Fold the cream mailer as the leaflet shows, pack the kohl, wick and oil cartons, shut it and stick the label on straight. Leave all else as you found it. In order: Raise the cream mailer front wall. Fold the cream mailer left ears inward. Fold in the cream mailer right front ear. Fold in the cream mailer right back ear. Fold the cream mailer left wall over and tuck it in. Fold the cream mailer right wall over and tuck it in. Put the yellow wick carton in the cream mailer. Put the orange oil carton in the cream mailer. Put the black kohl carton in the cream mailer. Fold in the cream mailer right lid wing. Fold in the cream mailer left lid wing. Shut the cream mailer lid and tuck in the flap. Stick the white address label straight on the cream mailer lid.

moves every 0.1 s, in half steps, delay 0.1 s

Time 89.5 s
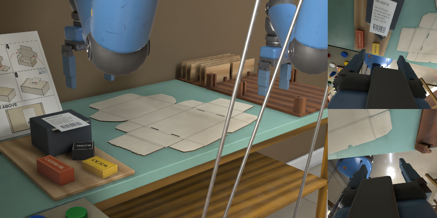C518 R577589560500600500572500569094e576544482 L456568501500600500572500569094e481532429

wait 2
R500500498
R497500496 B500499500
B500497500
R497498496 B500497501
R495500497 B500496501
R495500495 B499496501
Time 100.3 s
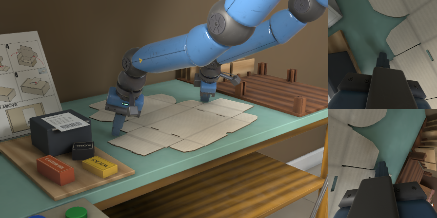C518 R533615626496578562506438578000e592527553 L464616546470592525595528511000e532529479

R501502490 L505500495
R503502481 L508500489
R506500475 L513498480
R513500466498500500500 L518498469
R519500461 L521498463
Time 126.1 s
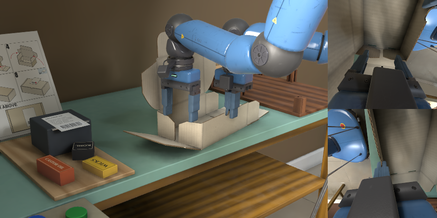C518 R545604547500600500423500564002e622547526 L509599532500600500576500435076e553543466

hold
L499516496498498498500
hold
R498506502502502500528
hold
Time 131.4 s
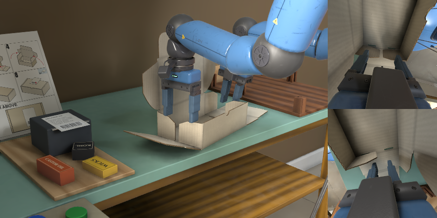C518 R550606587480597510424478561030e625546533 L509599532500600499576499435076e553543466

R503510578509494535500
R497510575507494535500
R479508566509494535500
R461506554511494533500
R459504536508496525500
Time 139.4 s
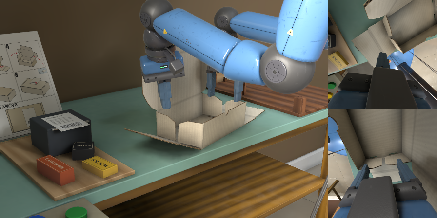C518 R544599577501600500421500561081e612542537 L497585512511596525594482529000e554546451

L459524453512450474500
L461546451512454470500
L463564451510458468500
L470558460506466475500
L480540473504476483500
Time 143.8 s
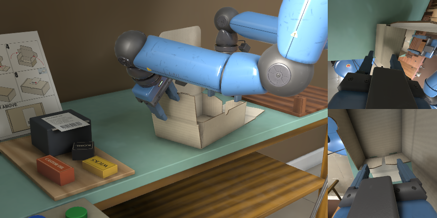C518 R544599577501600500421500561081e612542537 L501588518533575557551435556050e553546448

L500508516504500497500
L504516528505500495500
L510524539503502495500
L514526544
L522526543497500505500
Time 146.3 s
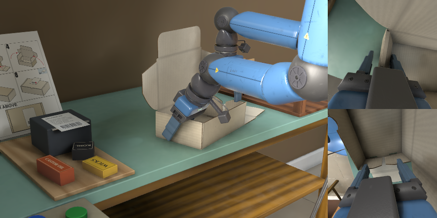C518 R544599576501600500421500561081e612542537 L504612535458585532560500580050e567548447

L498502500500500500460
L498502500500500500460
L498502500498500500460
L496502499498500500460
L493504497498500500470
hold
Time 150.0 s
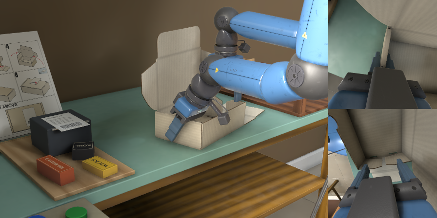C518 R544599576501600500421500561081e612542537 L504614533457586527560506580016e566548449

hold
L505538493499500506500
R506516499498500500460 L505536493501500506490
R504496501500502502460 L504526497505500505500
R506478501501506504460 L502516502507500505500
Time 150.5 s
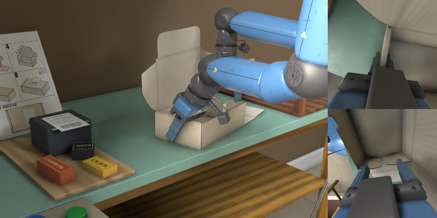C518 R544599576500600500421500561080e613543537 L504614533459587526561505579016e566548449

R521470503504524514460 L499508506511498505500
R543476502509544523460 L497498508511498505493
R557488500510554527460 L495498509509498507493
R559494500508554527470 L497498505505500507493
R557498500508552525500 L498500498505500503494
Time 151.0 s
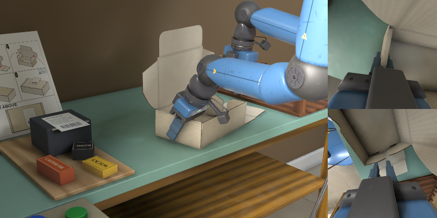C518 R554594576484598509447484583008e632548527 L504613535459586531561500580013e566548448

R553502501508550525500 L495502497506500501500
R547510501502550530500 L493502493508502497500
R543516502499550535500 L491502491508502497500
R539522505495548535500 L490502489509502495500
R533528505493546537500 L492500489509504495500
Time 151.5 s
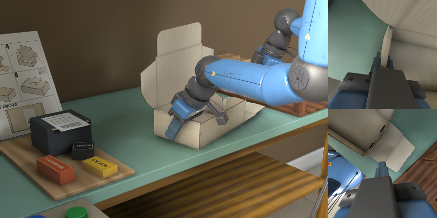C518 R566595577467592522493474596000e649549515 L503613534461585535561495579013e567548446

R531530506494544539500 L495500493508502497500
R531528506494544539500 L495500497506502499500
R533528507492544540500
R533528507491544538500 L498500498502500500500
R527522506494538531500
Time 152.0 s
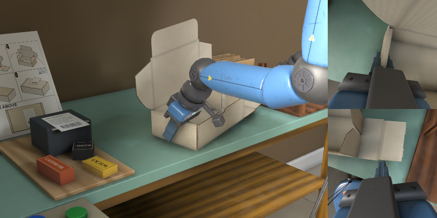C518 R576603579446576536546491589000e661544498 L502613532464584540562489578013e568549444

R521516505497528525500
R512510502498516514500
R504504501
hold
hold
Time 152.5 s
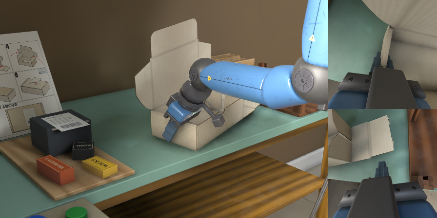C518 R580606580442568544561501579000e663543494 L502613532465584540562489578013e568549444

hold
hold
R500498500
R502498500 L502500498
hold
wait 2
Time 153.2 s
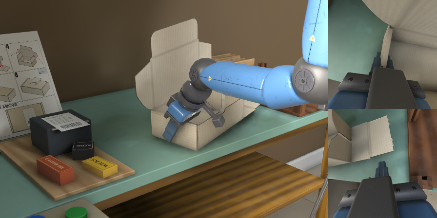C518 R580606580442568544561501579000e663543494 L502613532464584540562489578013e568549444

R495506505
R486516512
R477526520
R473530524
R479526521
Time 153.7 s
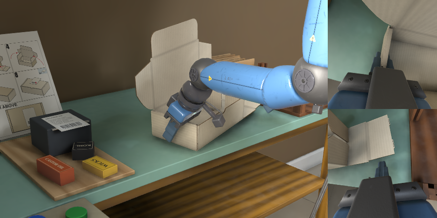C518 R576611584442568544561501579000e659545500 L502613532465584540562489578013e568549444

R484518514
R489500510500498500500
R491484509498496502500 L500500500500500502500
R493476505490492503500 L500504500493500507500
R492474501484486504500 L502510498487502510500
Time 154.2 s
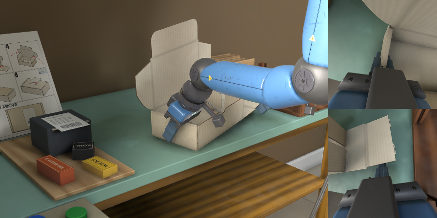C518 R573611586440569540559504581000e655546503 L502613532463585538561492579013e568549444

R490474497479480505500 L502512498487504510500
R487472494477478507500 L502512498489504510500
R489472492477478509500 L503512495490504512500
R488474490475478508500 L503514495492504513500
R486472486475478508500 L503514495493504511500
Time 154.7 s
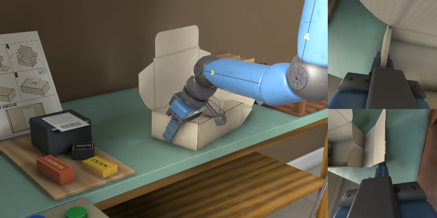C518 R570604584430571511541526588000e648548508 L502614532459586530561502579013e566548447

R484472484473480506500
R481472482470482504500
R481472480470482502500
R479472479471484498500
R477474481471488496500
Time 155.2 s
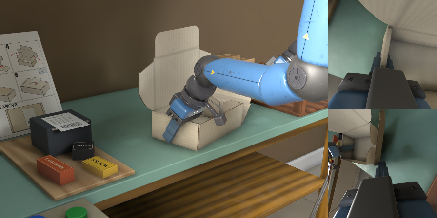C518 R565596579429568481525549583000e642549519 L502614532459586529561502579013e566548447

R473480484472492490500
R470482488474494486500
R467486495475494481500
R464488503477496479500
R462494516477498479500
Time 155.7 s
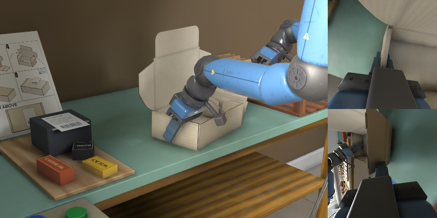C518 R557592576441570460529565570000e634548532 L502614532459586529561502579013e566548447

R463496523477500479500
R471496520483500482500
R478498515490500487500
R489498508495500493500
hold
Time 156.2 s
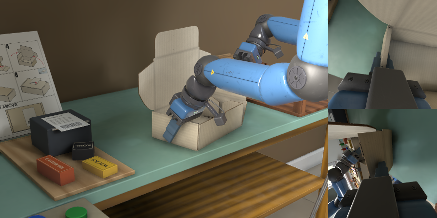C518 R550591580451572450539569561000e625544545 L502614532459586529561502579013e566548447

hold
R500500502500500500540
R500502502500500500540
R498502502500500500540
R498500500500500500540
R500500500500500500540
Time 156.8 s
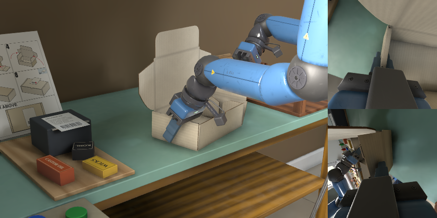C518 R550591581451572450539569561004e624544545 L502614532459586529561502579013e566548447

R500500500500500500538
hold
L503514493495502509500
R498500502
R491500505
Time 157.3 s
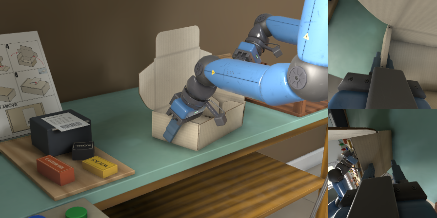C518 R550591580452572450539569561050e624544545 L502614532459586530562502579013e566548447

R481502509
R470510502500498500500
R465516493502498500500
R465518481506500497500
R471522470509502493500
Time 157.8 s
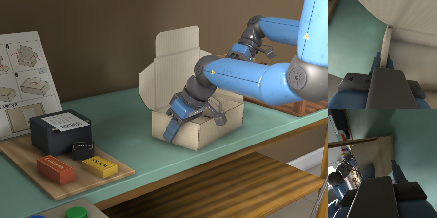C518 R543593580452573450539568562050e620542547 L502614532459586529562502579013e566548447

R475520467517504490500
R480520473522504487500
R483516480526504486500
R486514486528504486500
R491514491530506486500
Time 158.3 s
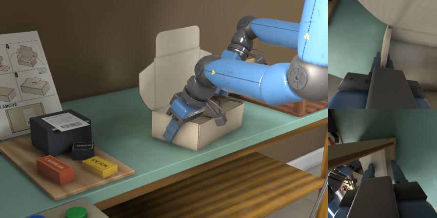C518 R537598574460585467547550573049e620544539 L502614532459586530562502579013e566548447

R493516495531506488500
R496518499533506489500
R496520501535508491500
R494522503533508493500 L501514494
R495520505530508496500
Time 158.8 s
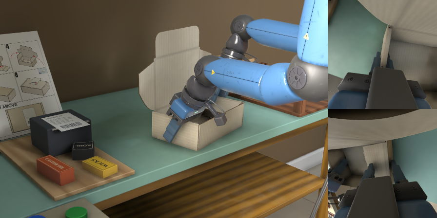C518 R536602573468595497556521580050e623546532 L502614532459586529562502579013e566548447

R497522507530508500500
R497526510531508504500
R499530518530506510500
R501532522527504516500
R503530522518502516500
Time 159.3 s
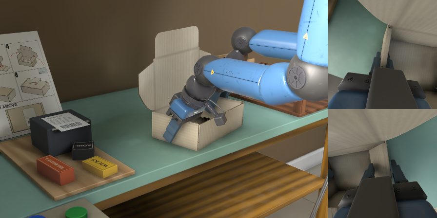C518 R535608576465590526561501579050e628548526 L502614532459587529562502579013e566548447

R505522518512500512500
R501512510
R501506504
hold
hold
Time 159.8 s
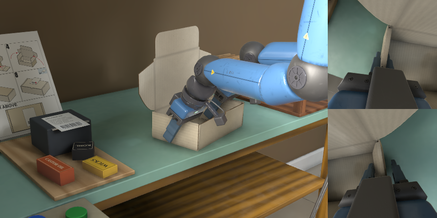C518 R535612578458585532561500579050e631548525 L502614532459587529562502579013e566548447

R500502502500502500460
R500502502500502500460
R500502502500500500460
hold
hold
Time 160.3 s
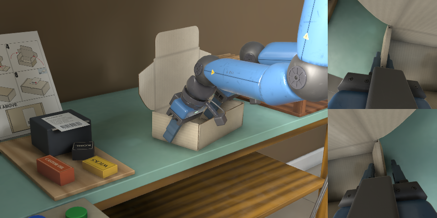C518 R535612578458585532561500579048e631548525 L502614532459587529562502579013e566548447

R501502504502500500460
hold
hold
R498500502504502497500
R496496501495502505500
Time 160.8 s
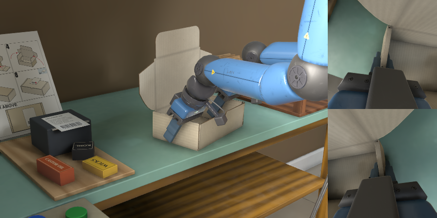C518 R536612578455585529560505580018e632548525 L502614532459587529562503578013e566548447

R496494501
R496496501509502493500
R498498502516502488500
R501498504520502485500 L499514494
R501500504518500485500
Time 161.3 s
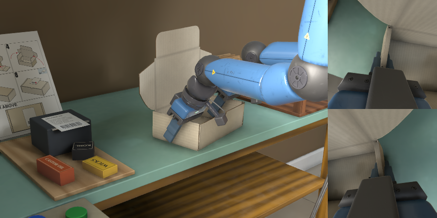C518 R536612578457585532561501579015e631548525 L502614532459586530562502579013e566548447

hold
hold
R498502500504500497500
R498502498496500503500
R493498497489500508500
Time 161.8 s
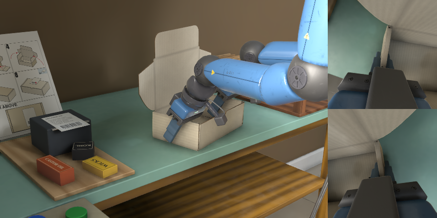C518 R536612579458585532561500579013e631548525 L502614532459587529562502579013e566548447

R491496493486500512500
R493496495495500505500
R496498499505500495500
R498498500511500490500
R498498500514500488500
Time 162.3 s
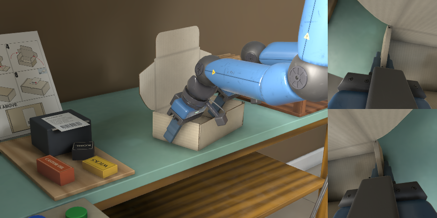C518 R536612579458585533561500579012e631548525 L502614532459587529562503579013e566548447

R498498500513500490500
hold
R498502500
hold
R498502500509502493509
R498506500
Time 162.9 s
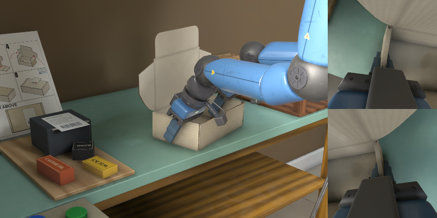C518 R536612579460585534561497579013e631548525 L502614532460587529562502579013e566548447

R500512502507502493500
R500514500505502495509
R504522497
R506528497502500498500
R509536495501500496509
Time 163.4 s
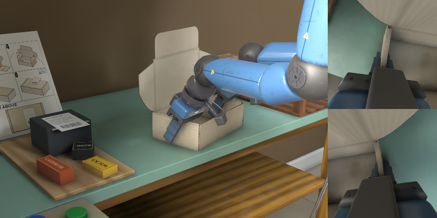C518 R536612579461585536561494579015e630548526 L503614532460587528562503579013e566548448

R511542494
R513544494
R513542494501500496500
hold
hold
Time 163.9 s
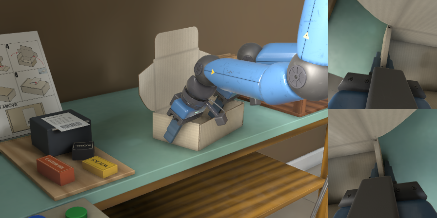C518 R537614579463586535561494579016e629548526 L503614532460587528562503579013e566548448

R511540494504500499514 L497510496500504512517
hold
hold
hold
hold
